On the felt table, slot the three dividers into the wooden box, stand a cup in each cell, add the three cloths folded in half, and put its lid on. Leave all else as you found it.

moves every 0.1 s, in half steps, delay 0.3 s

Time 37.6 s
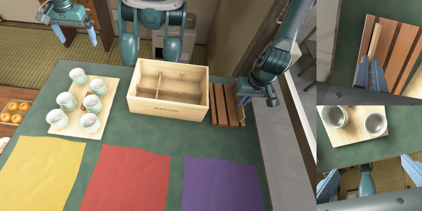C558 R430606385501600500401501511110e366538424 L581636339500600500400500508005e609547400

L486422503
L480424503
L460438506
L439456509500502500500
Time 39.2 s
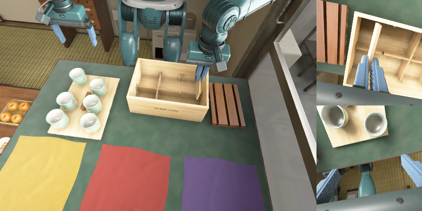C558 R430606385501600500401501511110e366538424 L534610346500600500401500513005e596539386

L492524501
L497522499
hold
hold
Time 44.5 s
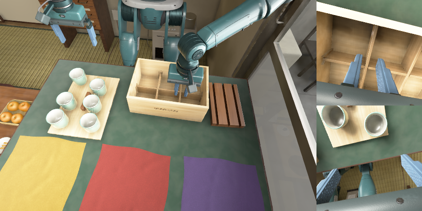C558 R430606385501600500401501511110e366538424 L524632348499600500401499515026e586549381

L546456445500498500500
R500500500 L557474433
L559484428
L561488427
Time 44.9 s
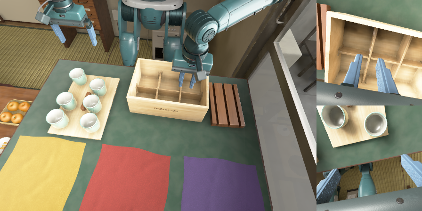C558 R430606385501600500401501511110e366538424 L527616344499600500401499515026e590542382

L559488428499498498500
L558488429
L554488432
L548490445
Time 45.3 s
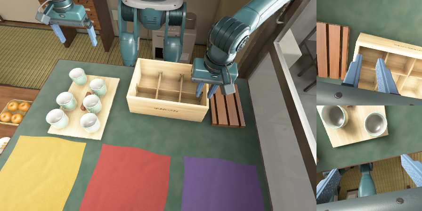C558 R430606385501600500401501511110e366538424 L540612329499600500401499514026e591541383

L539492454500498500500
L529494467
L516496479
L507498491
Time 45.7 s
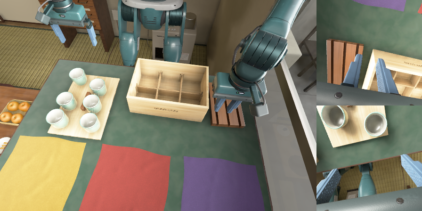C558 R430606385501600500401501511110e366538424 L551609315500600500401500513026e587541380

hold
hold
hold
hold
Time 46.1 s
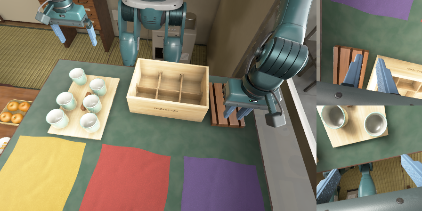C558 R430606385501600500401501511110e366538424 L555608310500600501401499512026e584541379

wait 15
B500502500
B500508500
B500517500
B500525500
B500529500
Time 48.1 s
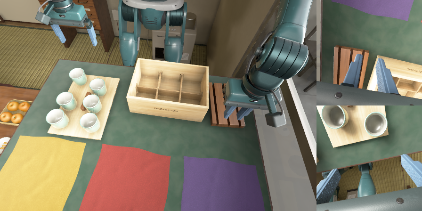C558 R430606385501600500401501511110e367538424 L556608310500600500401500512026e584541379

B500530500
B500527500
B500522500
B500513500
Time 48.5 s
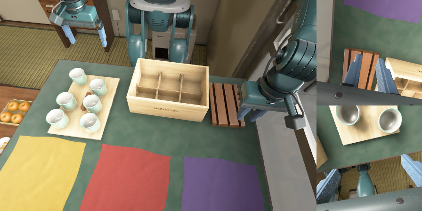C558 R441606383501600500401501511110e376538423 L566608309500600500401500512026e593541378

hold
B502500499
B505499500
B508500500
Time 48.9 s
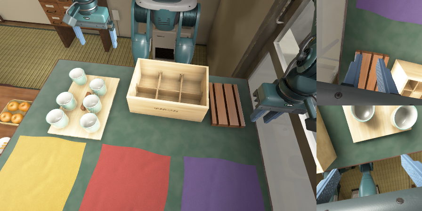C558 R449606382501600500401501511110e385538422 L574609308499600500401499512026e603541376

B509500500
B509500500
B507500500
B504501500
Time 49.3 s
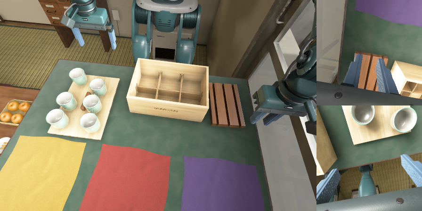C558 R448606380501600500401501511110e385538421 L573608306500600500401500512026e603541375

hold
hold
hold
hold
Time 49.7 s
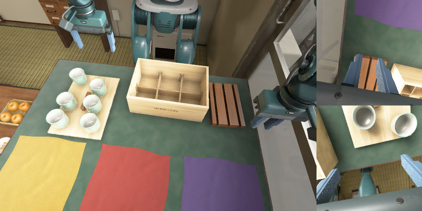C558 R448606378501600500401501512110e384538418 L573608303500600500401500512026e602541372

hold
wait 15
R499502496500504500500
R497504492500508500495
R497510486500514500500
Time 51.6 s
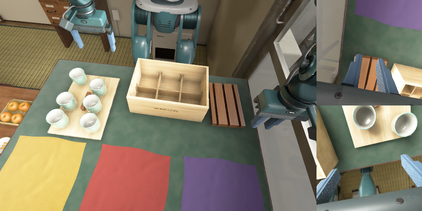C558 R448606378501600500401501512110e385538418 L573608303500600500401500512026e602541372

R498512482500522500490
R496516476500528500500
R494518470500532500495
R493520468500534500500
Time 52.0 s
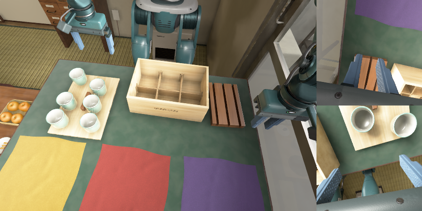C558 R448608376501600500402501519101e385538417 L573608303500600500401500512026e602541372

R494520470498534501494
R494520470498534501500
R494520470500534500495
R494520470500536500500
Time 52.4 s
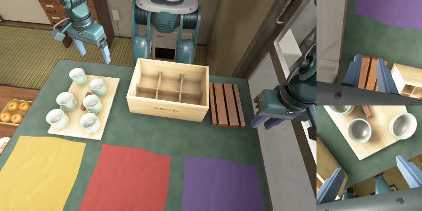C558 R446611370501600501409501542091e386540414 L573608303500600500401500512026e602541372

R496520470498536501495
R495520474498534501500
R495520479500532500500
R495522480500526500500
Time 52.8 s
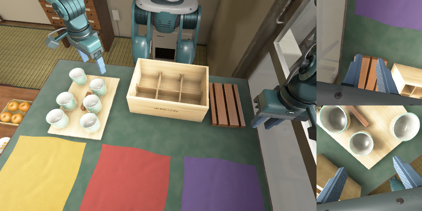C558 R445616363501600500423500564080e389543411 L573608303500600500401500512026e602541372

R496528482500518500500
R497538486
R497546492500502500497e509512490
R499540496
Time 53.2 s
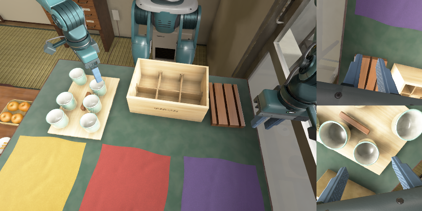C558 R444620359500600500438500579079e391545409 L573608303500600500401500512026e602541372

R499526498498500501500
R500514500
hold
hold
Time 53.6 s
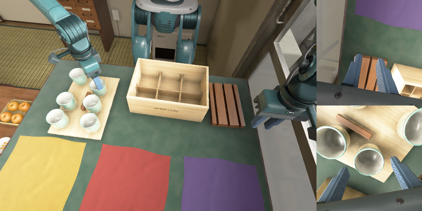C558 R444629357500600500440500580076e393548407 L573608303500600500401500512026e602541372

hold
R500506500
R500512500
R500520500
R499526498500500500497
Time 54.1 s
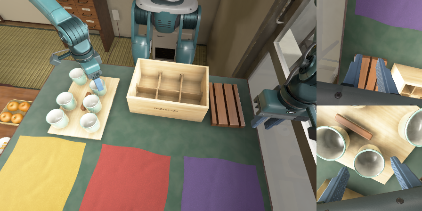C558 R444630357500600500440500580076e393549407 L573608303500600500401500512026e602541372

R499524498
R502518499
hold
hold
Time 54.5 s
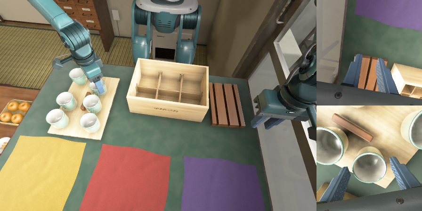C558 R444635357500600500440500580073e394550406 L573608303500600500401500512026e602541372

hold
R498500501500500500475
hold
R500500500
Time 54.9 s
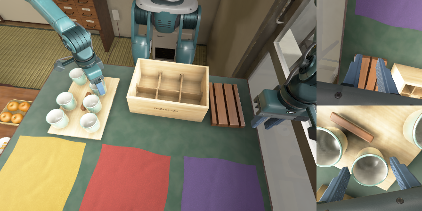C558 R444636357500600500440500580073e394552406 L573608303500600500401500512026e602541372

hold
hold
hold
hold
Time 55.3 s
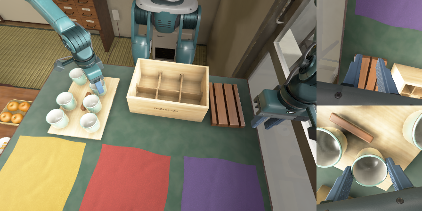C558 R444636357500600500440500580059e394551406 L573608303500600500401500512026e602541372

hold
R500490500
R500480500
R500468500
R500458500
R500442500
R504430499
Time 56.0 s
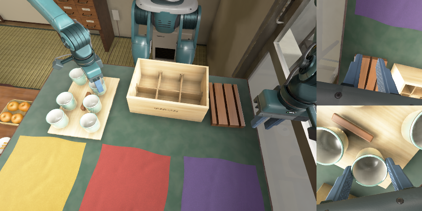C558 R444633357500600500440500580059e394551406 L573608303500600500401500512026e602541372

R518424498
R534424494
R555430489
R572442487
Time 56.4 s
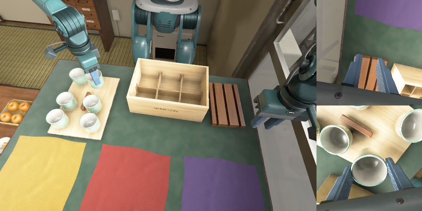C558 R444623357500600500440500580059e392546408 L573608303500600500401500512026e602541372

R584464485e549484447
R594482484e563488439
R598494482e570502441
R598498482e572506447
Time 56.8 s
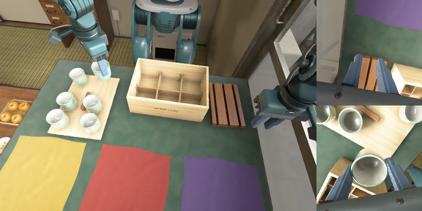C558 R457607355500600500440500580059e396541402 L573608303500600500401500512026e602541372

R598500482
R597500481
R597500481
R600500482
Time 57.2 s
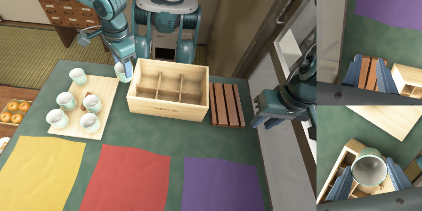C558 R477606351500600501440500580059e410540390 L573608303500600500401500512026e602541372

R600498484
R598498482
R598498482
R598498482
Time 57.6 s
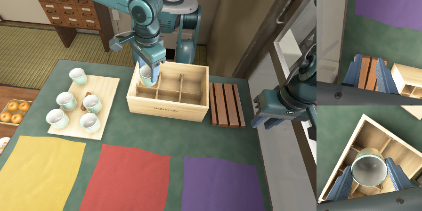C558 R498606348500600501440499580059e428542381 L573608303500600500401500512026e602541372

R598498482
R596502483
R581512484
R562526489
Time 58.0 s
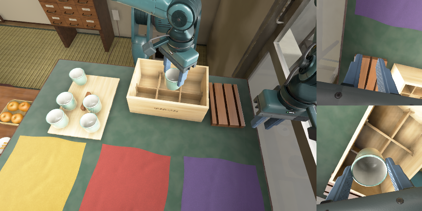C558 R519606344500600501440499580059e449543377 L573608303500600500401500512026e602541372

R535540492
R513548495498500501500
R501544497
R500530500
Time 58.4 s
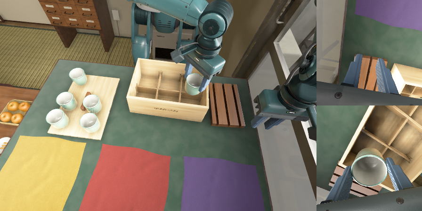C558 R535610342500600501440500580059e468545379 L573608303500600500401500512026e602541372

R500514500
hold
hold
R498508501
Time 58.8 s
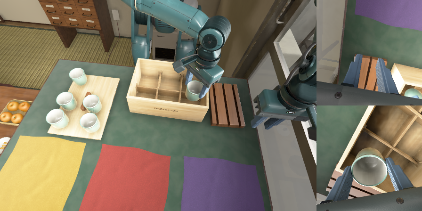C558 R536618341500600500440500580059e472549380 L573608303500600500401500512026e602541372

R499516503
R499524504
R501526504
R501532502
R501538502
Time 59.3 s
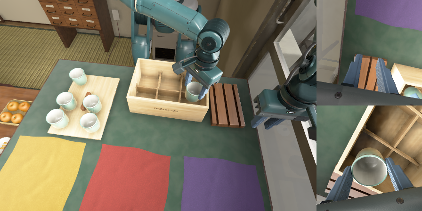C558 R535619342500600500440500580059e472550380 L573608303500600500401500512026e602541372

R501544502
R500542500
R500534500
R500524500
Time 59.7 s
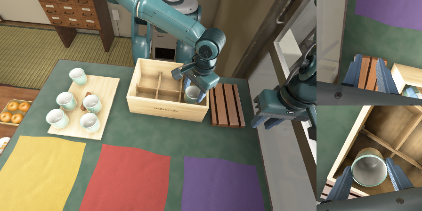C558 R536626342500600500440500580059e473554381 L573608303500600500401500512026e602541372

R500520500
R499518498
R500516500
R500514500
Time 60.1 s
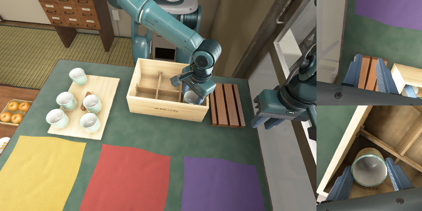C558 R536634342500600500440500580059e476558383 L573608303500600500401500512026e602541372

hold
R500502500
hold
hold
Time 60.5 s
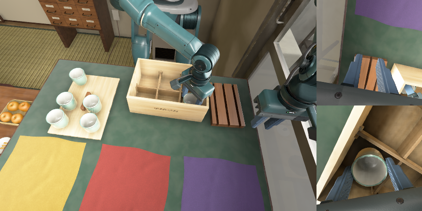C558 R536637342500600500440500580059e477560384 L573608303500600500401500512026e602541372

R500500500500500500510
R500502500500500500508
hold
hold
hold
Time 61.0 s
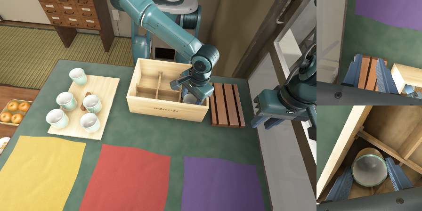C558 R536638342500600500440500580063e477560384 L573608303500600500401500512026e602541372

hold
R500490500
R500478500
R500466500
R500458500
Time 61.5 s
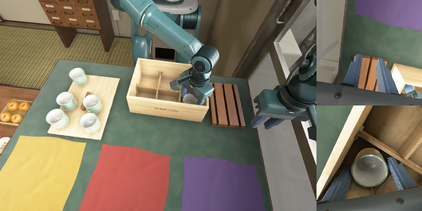C558 R536638342500600500440500580067e477560385 L573608303500600500401500512026e602541372

R500448500
R500436500
R498424501
R492422501
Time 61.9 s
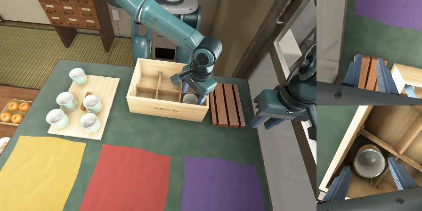C558 R536630342500600500440500580067e475557383 L573608303500600500401500512026e602541372

R459444498
R425470497500500500503
R402492494
R396500494
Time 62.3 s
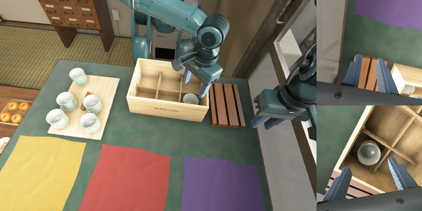C558 R534615342500600500440500580067e470548379 L573608303500600500401500512026e602541372

R397504496
R397504496
R397506496
R399506495
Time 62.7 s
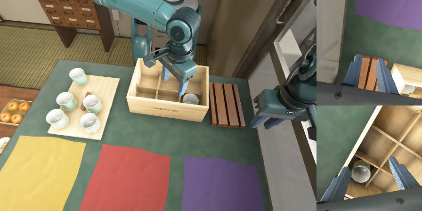C558 R517613341500600499440501580070e451546377 L573608303500600500401500512026e602541372

R401504495503500501503
R398504494
R397504496
R399504495
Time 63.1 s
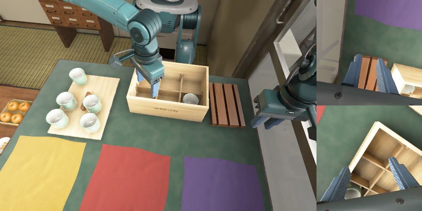C558 R492614340500600499440501580070e432545380 L573608303500600500401500512026e602541372

R399504495
R399504495
R399504497500500500503
R401506497
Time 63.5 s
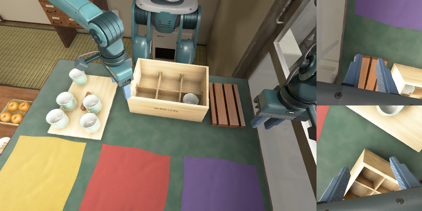C558 R471615339500600500440500580073e416544386 L573608303500600500401500512026e602541372

R416518496
R435532495
R461546497
R480556498
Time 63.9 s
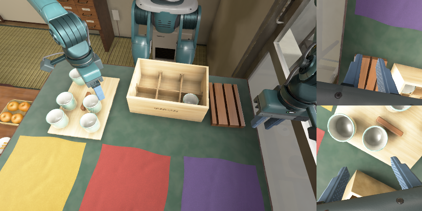C558 R452616338500600500440500580076e404544394 L573608303500600500401500512026e602541372

R494556500
R498546501500500500497
R502536499
R502530499
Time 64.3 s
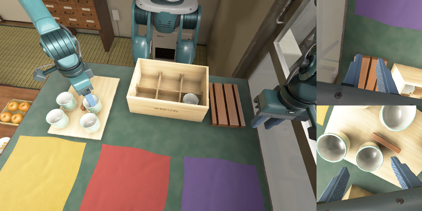C558 R442626337500600500440500580076e402548397 L573608303500600500401500512026e602541372

R500526500
R500520500
R500512500
hold
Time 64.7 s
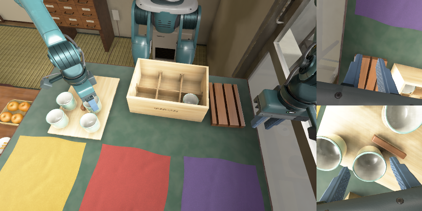C558 R442634337500600500440500580073e403552397 L573608303500600500401500512026e602541372

R500500500
hold
R500500500500500500476
hold
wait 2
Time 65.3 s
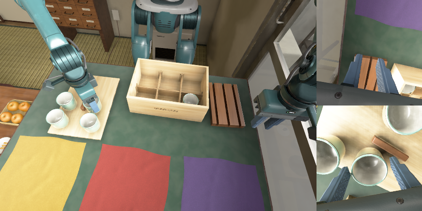C558 R442636337500600500440500580073e404553396 L573608303500600500401500512026e602541372

hold
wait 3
R500490500
R500478500
R500464500
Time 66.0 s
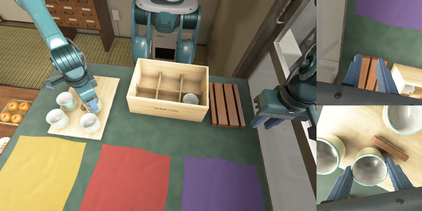C558 R442636337500600500440500580058e404553396 L573608303500600500401500512026e602541372

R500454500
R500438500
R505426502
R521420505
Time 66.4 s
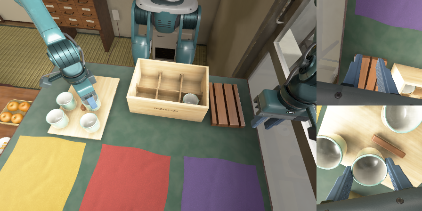C558 R443631337500600500440500580058e403551397 L573608303500600500401500512026e602541372

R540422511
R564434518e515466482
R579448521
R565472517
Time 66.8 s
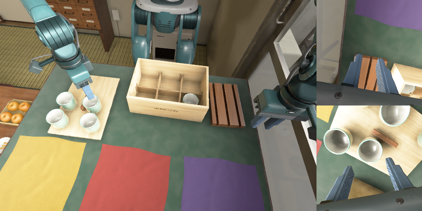C558 R445615338500600499440500580056e401545398 L573608303500600500401500512026e602541372

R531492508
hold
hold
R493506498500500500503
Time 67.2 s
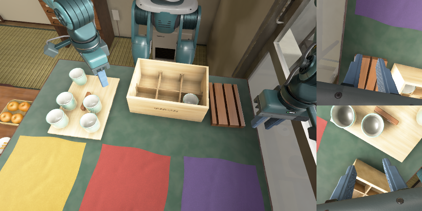C558 R459606342500600500440500580049e404540394 L573608303500600500401500512026e602541372

R483514495500500500511
R469528492
R458540489500500500510
R449548486
